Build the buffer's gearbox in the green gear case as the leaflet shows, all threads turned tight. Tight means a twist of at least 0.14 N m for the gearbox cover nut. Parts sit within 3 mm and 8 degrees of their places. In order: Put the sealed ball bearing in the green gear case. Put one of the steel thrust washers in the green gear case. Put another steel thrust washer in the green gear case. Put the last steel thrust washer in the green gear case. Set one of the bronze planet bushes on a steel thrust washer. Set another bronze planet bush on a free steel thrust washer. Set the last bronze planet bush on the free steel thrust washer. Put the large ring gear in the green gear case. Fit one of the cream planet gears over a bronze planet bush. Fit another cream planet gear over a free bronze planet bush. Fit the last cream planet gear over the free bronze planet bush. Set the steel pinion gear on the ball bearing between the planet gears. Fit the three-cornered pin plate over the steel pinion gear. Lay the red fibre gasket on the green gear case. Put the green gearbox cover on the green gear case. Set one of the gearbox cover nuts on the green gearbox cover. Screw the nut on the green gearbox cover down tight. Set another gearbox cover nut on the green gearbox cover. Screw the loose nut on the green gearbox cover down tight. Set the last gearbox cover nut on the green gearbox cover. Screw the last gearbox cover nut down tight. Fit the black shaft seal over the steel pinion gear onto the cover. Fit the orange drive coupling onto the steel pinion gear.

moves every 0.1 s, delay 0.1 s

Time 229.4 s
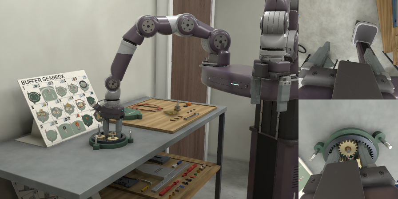C512 R460616613499600500589501455052e496499620 L584556495500600500458500591094e602442531

R504475505500498500500
R512474517500493499500
R519477529500489499500
R524485539500488500500
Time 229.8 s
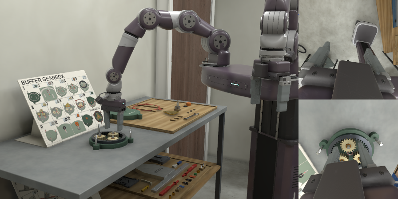C512 R463607618500600500592500461052e499488625 L584556495500600500458500591094e602442531

R528493545500487500472
R529497547500487499500
R528497547500487499500
R528497546500487500500
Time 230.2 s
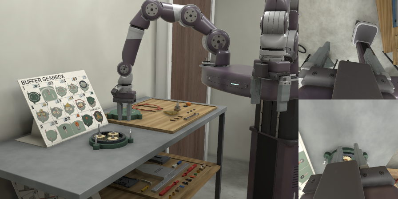C512 R475604638499600499598500480024e503481639 L584556495500600500458500591094e602442531

R530498547500487500500
R530498547501487499500
R530498547501488499500
R529497547501488500500
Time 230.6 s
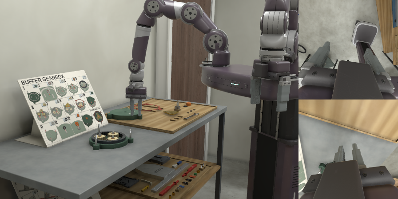C512 R486603656499600499600501498024e506479651 L584556495500600500458500591094e602442531

R529498547501487500500
R529498547500487499500
R529497547500487499500
R530497548501487500500
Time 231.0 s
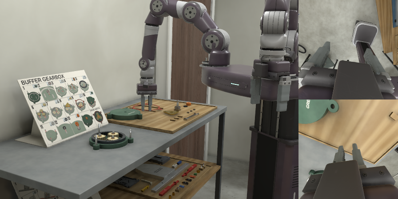C512 R498602676500600499599500517024e514478668 L584556495500600500458500591094e602442531

R530498547501487500500
R529498546501487500500
R529498548501487500500
R529498547501488499500
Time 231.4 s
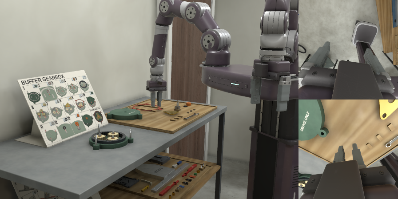C512 R511601697499600499593501536024e526477682 L584556495500600500458500591094e602442531

R528497546501488499500
R528497547501487499500
R529498548501487500500
R529498547501487500500
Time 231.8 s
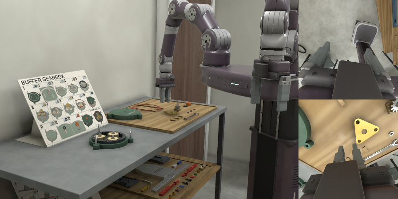C512 R523600718500600499585501553024e538479694 L584556495500600500458500591094e602442531

R529498547501487499500
R528499547501488499500
R526500543501487500500
R521503534501487500500
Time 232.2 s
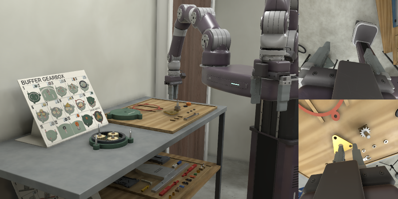C512 R535600739500600499573501569024e548485702 L584556495500600500458500591094e602442531

R515504523501490499500
R507501511501495499500
hold
R500499499
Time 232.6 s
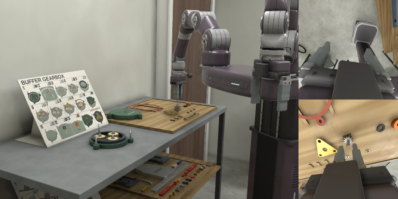C512 R542601750500600500562500578024e553490707 L584556496500600500458500591094e602442531

hold
hold
R500502499
R500507499
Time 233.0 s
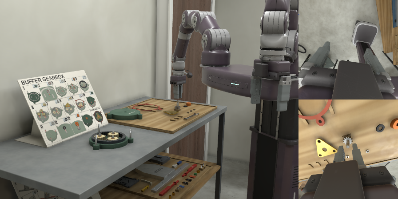C512 R542601750500600500562500578024e553490707 L584556495500600500458500591094e602442531

R500516499500499500500
R500522498
R500518498
R500509499
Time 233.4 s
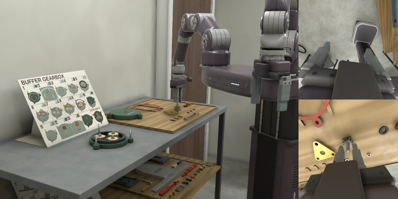C512 R542608749500600500561500579024e553496708 L584556495500600500458500591094e602442531

hold
R500500499
R500499499500500500476
R500499499
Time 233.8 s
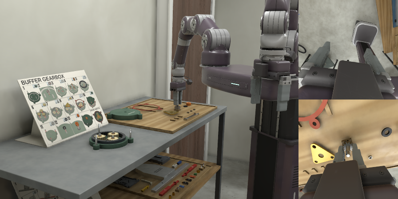C512 R542610749500600500561500579024e553498709 L584556495500600500458500591094e602442531

hold
hold
hold
R500494499
R500489499
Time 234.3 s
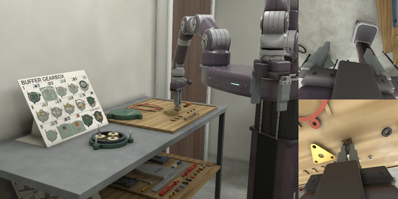C512 R542610749500600500561500579010e553498709 L584556495500600500458500591094e602442531

R500482499
R500479499
R500485498
hold
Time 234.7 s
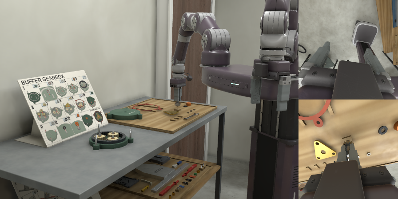C512 R542604750500600500561500579010e553492707 L584556495500600500458500591094e602442531

hold
hold
hold
hold
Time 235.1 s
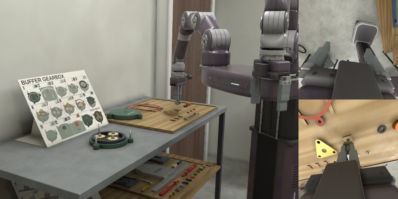C512 R542603749500600500561500579010e553492707 L584556496500600500458500591094e602442531

R501498498
hold
R500498498
hold
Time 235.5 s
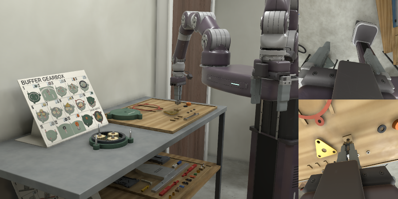C512 R542603749500600500561500579010e553491707 L584556495500600500458500591094e602442531

R500499499
hold
R497498492500501500500
R490497481
R482497469500501500500
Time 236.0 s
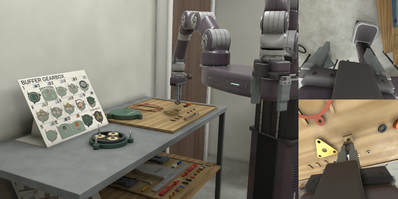C512 R541603747500600500562500578010e551489705 L584556496500600500458500591094e602442531

R476496460500502500500
R473495454
R473495453500501501500
R473496453499502501500
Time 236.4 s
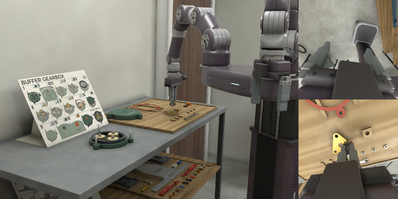C512 R530601729500600501564499577010e542482697 L584556495500600500458500591094e602442531

R474496454499502500500
R473496454499502500500
R473496454
R474496454499501500500
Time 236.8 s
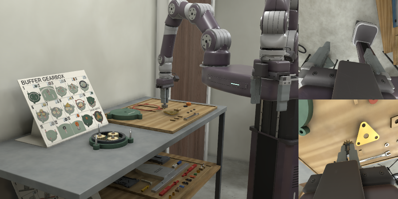C512 R520600712500600500566500575010e534478690 L584556495500600500458500591094e602442531

R473496454500502500500
R473496454500502501500
R473496454
R473496454499501500500
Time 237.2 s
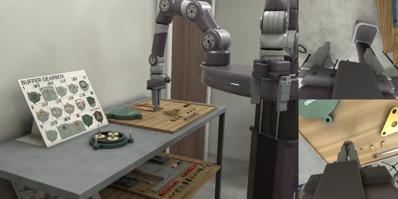C512 R508599691500600501568499574010e523475677 L584556495500600500458500591094e602442531

R473496455499502500500
R473496454499502501500
R473496454499502501500
R473496454
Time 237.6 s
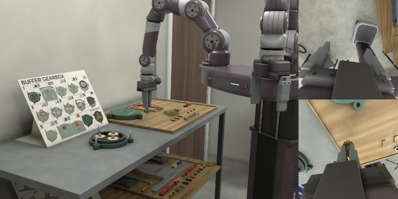C512 R496598671500600501569500572010e515474662 L584556495500600500458500591094e602442531

R473496454499501500500
R472496454499502500500
R473496454499502501500
R473496454500502501500
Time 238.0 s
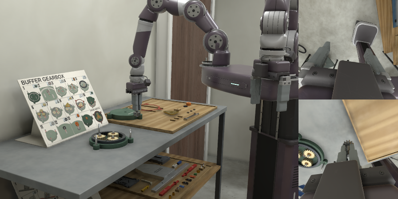C512 R484597651501600500571499570010e509474646 L584556495500600500458500591094e602442531

R473496455
R473496455499501500500
R473496455499502501500
R473497455499502501500
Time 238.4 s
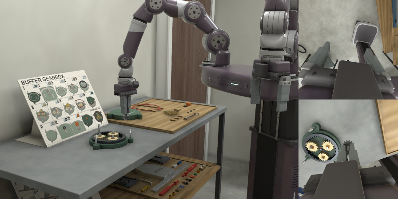C512 R472595631500600501573499568010e505477632 L584556495500600500458500591094e602442531

R473497455
R475499460499501501500
R481502469499502501500
R487502480
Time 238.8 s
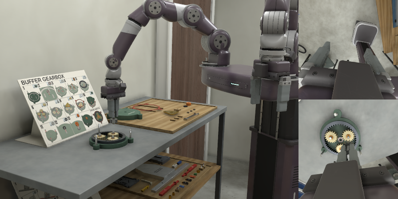C512 R459595610500600500575500566010e502484619 L584556495500600500458500591094e602442531

R494500492
hold
hold
hold
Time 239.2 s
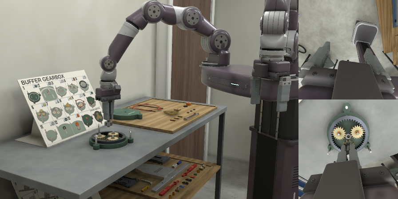C512 R457596606499600500575501566010e501486618 L584556495500600500458500591094e602442531

R501499500
hold
R501500501
hold
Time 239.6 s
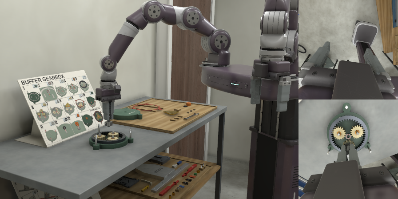C512 R457596606499600500575501566010e501486618 L584556495500600500458500591094e602442531

hold
R501498501
hold
R501501500
R501512500
R501522501500501500500
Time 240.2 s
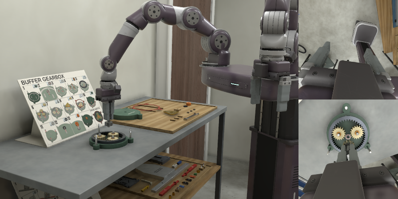C512 R457597606499600499575501566010e501488617 L584556495500600500458500591094e602442531

R501521501
R501515501
R501509500
R501505500
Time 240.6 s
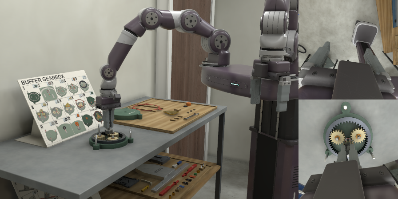C512 R457605606500600500576500565010e499493617 L583556495500600500458500591094e602442531

R501502500
R501501501
R501501501
R501501501
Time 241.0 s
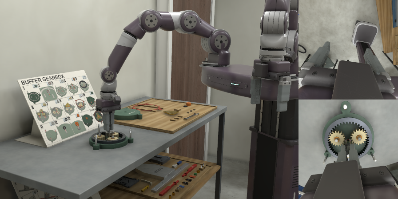C512 R457607606500600500576501565010e498495617 L584556495500600500458500591094e602442531

R501502500
R501502500
hold
hold
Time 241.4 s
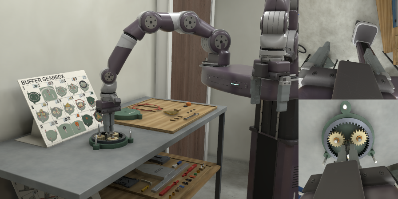C512 R457608606500600500576501565010e498496617 L584556495500600500458500591094e602442531

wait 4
R501500501
R501501501
R501501500
R501501500
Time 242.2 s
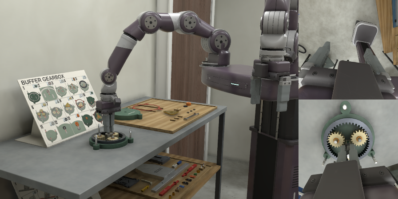C512 R457609606500600500576501565010e498496617 L584556495500600500458500591094e602442531

hold
R501501501
R500503501
R500505500
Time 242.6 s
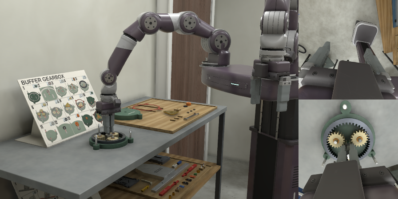C512 R457610606500600500576501565010e498497617 L584556495500600500458500591094e602442531

hold
hold
hold
R501499501500500500510
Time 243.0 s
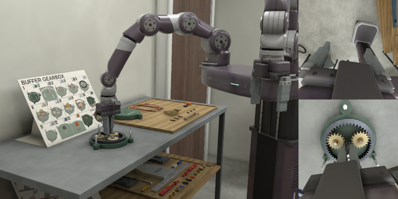C512 R457611606500600500576501565010e498498617 L584556495500600500458500591094e602442531

R501499501500500500507
R501498500
R501490500
R501481500
